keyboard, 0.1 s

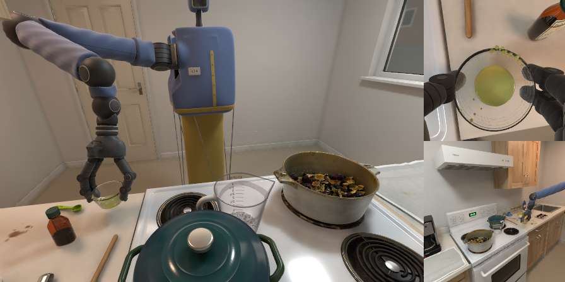R -328 379 479, -4 92 -38, -100 -1 8, 72, tips 0 -49 176, 15 45 178, -15 46 178. Camera 464, -1 41 91, 100 4 0

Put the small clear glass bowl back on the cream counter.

> a1 f9 x15
